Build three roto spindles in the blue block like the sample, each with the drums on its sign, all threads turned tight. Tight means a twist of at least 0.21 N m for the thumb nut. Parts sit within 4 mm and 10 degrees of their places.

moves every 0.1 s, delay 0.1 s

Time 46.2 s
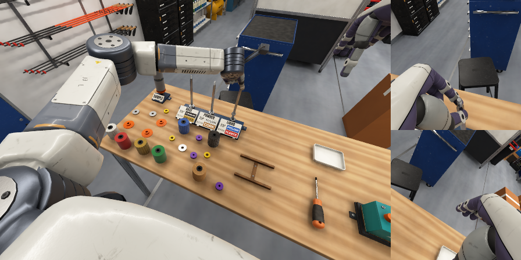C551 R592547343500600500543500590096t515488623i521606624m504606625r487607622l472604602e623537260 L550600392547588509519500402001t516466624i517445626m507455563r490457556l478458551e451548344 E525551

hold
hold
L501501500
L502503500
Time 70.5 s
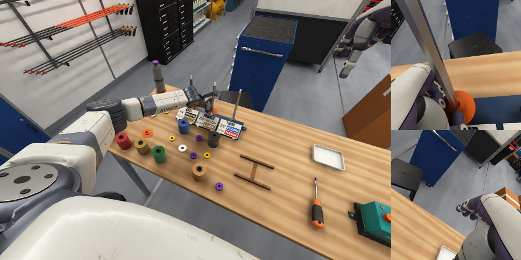C551 R592548343500600500543500590096t515488623i521606624m504606625r487607622l472604602e623538259 L524649403542591495487500401010t518471606i518438608m507455564r490457558l479458552e434588334 E525551

hold
Lt499499500
Lt500499500i500501500
Lt500501500i500499500
Lt500504501i500497500
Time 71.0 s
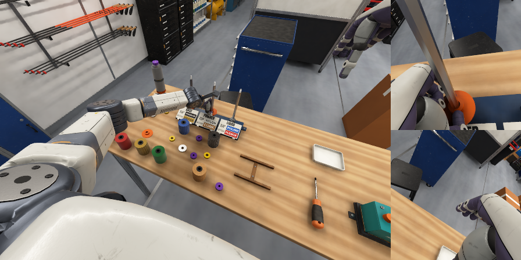C551 R592548343500600500543500590096t515488623i521606624m504606625r487607622l472604602e623538260 L524650403542591495487500401010t517471606i518437608m507455564r490457558l479458552e434588334 E525551

Lt500506501i500495500
Lt499508500i499491499m500501504r500502503l500501502
Lt499504499m500500506r500502504l501502505
Li499496500m500500506r500500504
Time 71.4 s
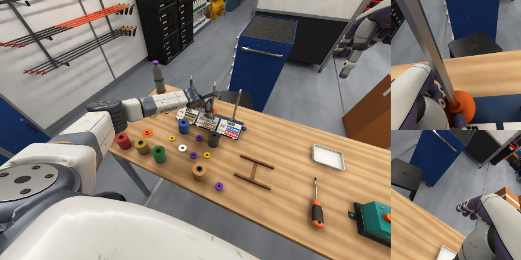C551 R592548343500600500543500590096t515488623i521606624m504606625r487607622l472604602e623538260 L524649403542591495487500401018t517477607i517432608m507455565r490458558l478459553e434588334 E525551

Lm500500505r500500504l500500503
L499499500m500501504l500500502
L497497500r500500502l500500502
L491491501r500500502
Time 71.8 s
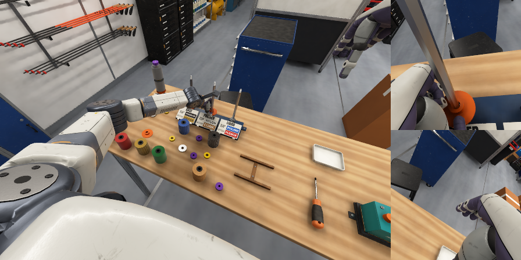C551 R592548343500600500543500590096t515488623i521606624m504606625r487607622l472604602e623538260 L524649403542591495487500401022t516479606i517428608m507456573r490459564l478460558e434588334 E525551

L485486500
L479484493500502500500r500501501l500501501
L475486483500504500500r500501501
L471491473500507500500
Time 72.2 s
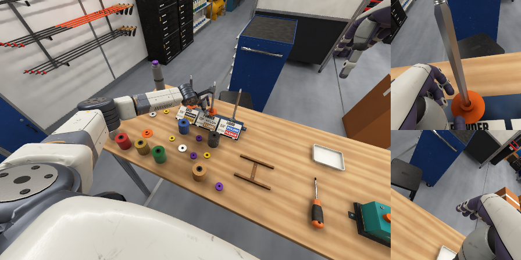C551 R592548343500600500543500590096t515488623i521606624m504606625r487607622l472604602e623538259 L518644402542591494486500401022t516479606i517428608m507457574r490459565l479460559e427585333 E525551

L467496469499509500500e458485486
L458498477499510500500
L450499486499511500500
L446499493500511499500
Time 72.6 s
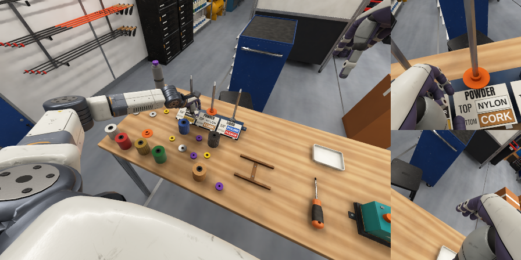C551 R592548343500600500543500590096t515488623i521606624m504606625r487607622l472604602e623538260 L506642392541591490476500403022t516479606i517428608m507457574r490460566l478461560e410579328 E525551

L444499496500511499500
L443499497499511500500
L443500497499511501500
L444499496500511500500
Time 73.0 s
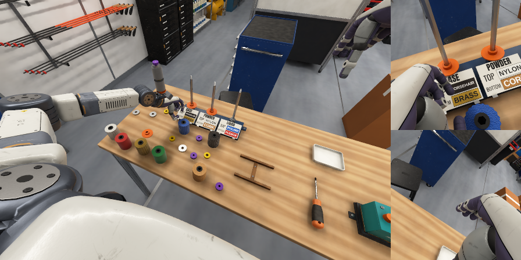C551 R592548343500600500543500590096t515488623i521606624m504606625r487607622l472604602e623538260 L483641389539591484462500408021t516479606i517428608m507457574r490460566l478461560e396571319 E525551

L445499496500511500500
L444499496500511500500
L445501496500511499500
L447508495500511499500
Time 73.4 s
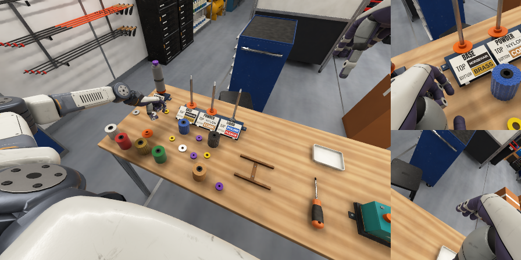C551 R592548343500600500543500590096t515488623i521606624m504606625r487607622l472604602e623538260 L459641387535591478448500415021t516479606i517428608m507457574r490460566l478461560e387568312 E525551

L452515493500511500500
L463520492500509500500
L474521492500507500500
L487516493
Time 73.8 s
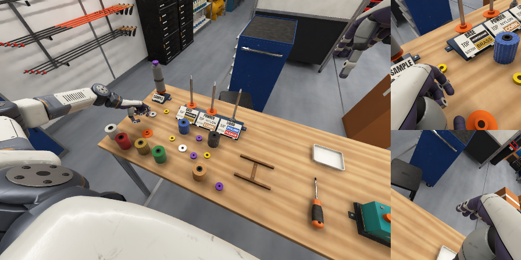C551 R592548343500600500543500590096t515488623i521606624m504606625r487607622l472604602e623538260 L435646384532591472434500425021t516479606i517428608m507457574r490460566l478461560e386569309 E525551

L496509496500502501500
hold
hold
L500500500
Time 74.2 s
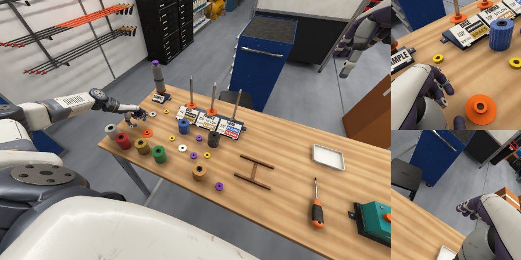C551 R592548343500600500543500590096t515488623i521606624m504606625r487607622l472604602e623538260 L432651382531591471431500427021t516479606i517428608m507457574r490460566l478461560e386571309 E525551

hold
L500501499
L504505496
L508509493e500499501
L512515489
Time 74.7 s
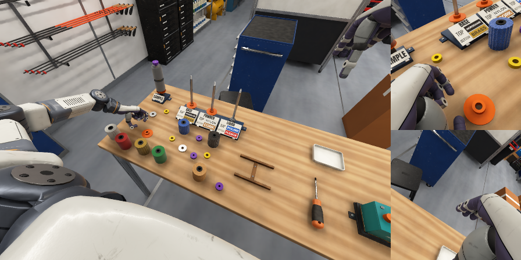C551 R592548343500600500543500590096t515488623i521606624m504606625r487607622l472604602e623538260 L433652381531591471431500427021t516479606i517428608m507457574r490460566l478461560e386571309 E525551

L515519487
L513520487
L509516492
L505511496
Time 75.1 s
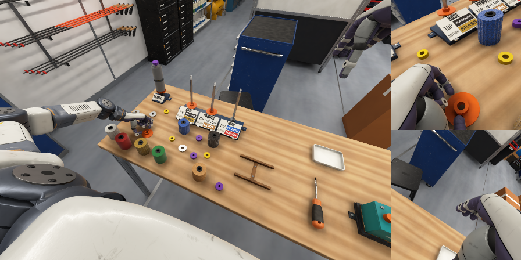C551 R592548343500600500543500590096t515488623i521606624m504606625r487607622l472604602e623538260 L438660376530591471431500427021t516479606i517428608m507457574r490460566l478461560e386572308 E525551

L503507498
L501504499
hold
hold
Lt501495500i501505500
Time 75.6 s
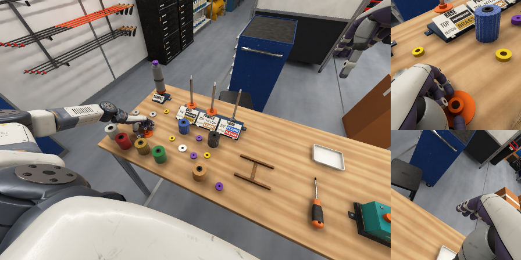C551 R592548343500600500543500590096t515488623i521606624m504606625r487607622l472604602e623538260 L439662375531591471432500427021t516479606i517428607m507457574r490460566l478461560e387574309 E525551

hold
hold
Lt500498501i500505501
hold
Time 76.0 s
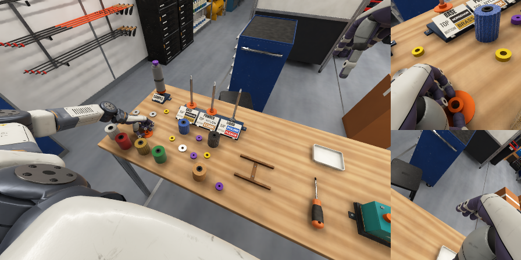C551 R592548343500600500543500590096t515488623i521606624m504606625r487607622l472604602e623538260 L439662375531591471431500427015t518474606i518433607m507457574r490460566l478461560e387574309 E525551

Lt500498500i500505500
Lt500497500i501505500
Lt500499500i500501500
Lt500499499i501503498r500500499l501500499
Lt500495498i501505497m500500497r500500497l501500497
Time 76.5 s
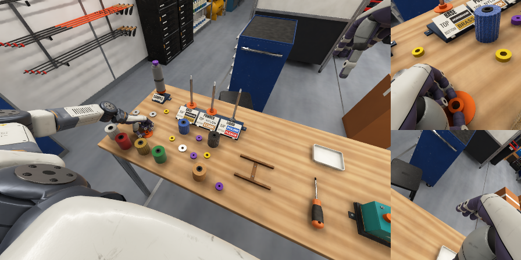C551 R592548343500600500543500590096t515488623i521606624m504606625r487607622l472604602e623538260 L439662375531591471432500427011t518473606i518437608m507457574r490460566l478461560e387574309 E525551

Lt500493497i501507496
Lt500495498i501506497m500500497r500500497l501500497
L500499500t500495498i501507497m500500497r500500497l501499497
L500496500i501508497m500500497
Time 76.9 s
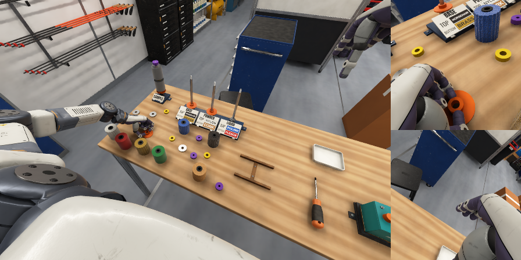C551 R592548343500600500543500590096t515488623i521606624m504606625r487607622l472604602e623538260 L439662375531591471431500427010t518471606i518437607m507456571r490460563l479461556e387574309 E525551

L504488501500499500500t500497498i501507497m500500497r500500497l500500498
L510479502500498500500t499499499i501505498m500500497r500500497l500500498
L522472504500496500500t499500499i501504498m500500497
L534469506500493500500r500499498l500499499
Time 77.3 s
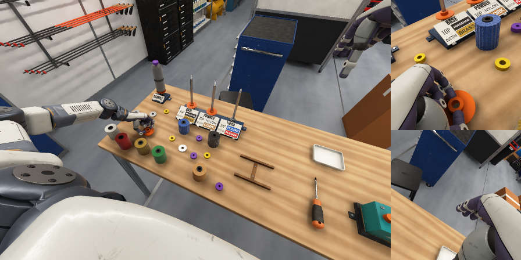C551 R592548343500600500543500590096t515488623i521606624m504606625r487607622l472604602e623538260 L442656375531591472433500426010t518471606i518437608m507456567r490460559l479461554e386571308 E525551

L542467507500492500500m500499499
L546468507500492499500r499498500l500499500
L547468508500491499500
L546469507499491500500
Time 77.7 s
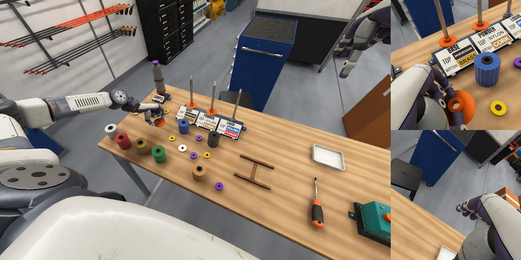C551 R592548343500600500543500590096t515488623i521606624m504606625r487607622l472604602e623538260 L460642378534591476442500419010t517472606i518437607m507456565r490459558l479460553e385567309 E525551

L546467507500491500500
L546468507500491500500t500499499e514497517
L546469508500491500500i500503499
L546468508500491500500
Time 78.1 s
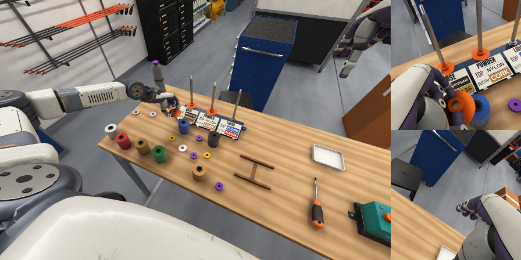C551 R592548343500600500543500590096t515488623i521606624m504606625r487607622l472604602e623538260 L480629382537591480453500412011t517472606i518437607m507455565r490458558l478459553e390566315 E525551

L546469507500491500500
L546468508500491499500
L546468508500491500500
L546468507500492500500
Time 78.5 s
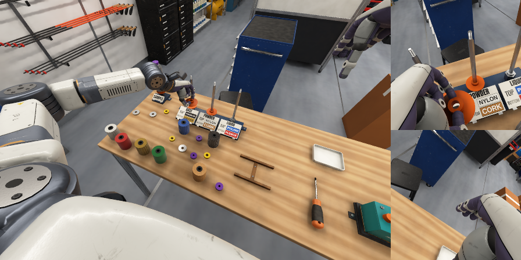C551 R592548343500600500543500590096t515488623i521606624m504606625r487607622l472604602e623538260 L497617385539591484463500407011t517472606i518437608m507455565r490458558l478459553e399567324 E525551

L546469507500492500500e538497525
L546470508500491500500e540494524
L548473508500491500500
L550480508500491500500
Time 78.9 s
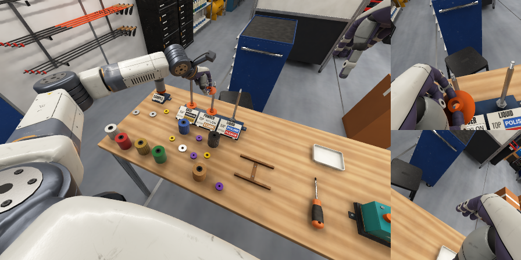C551 R592548343500600500543500590096t515488623i521606624m504606625r487607622l472604602e623538260 L520602388541591490476500403011t517472606i518437608m507455565r490458558l478459553e415566334 E525551

L548489507500492500500
L543495505500494500500
L531500503500496500500
L518500501
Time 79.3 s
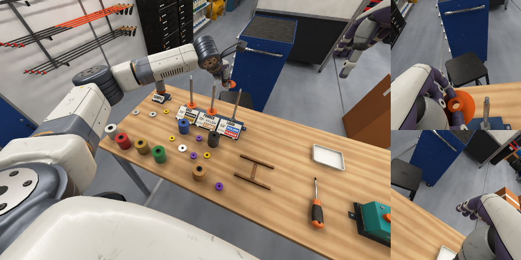C551 R592548343500600500543500590096t515488623i521606624m504606625r487607622l472604602e623538260 L539598391542591494486499401011t517472606i518437608m507455565r490458558l478459553e435566341 E525551

L507500500
hold
hold
hold
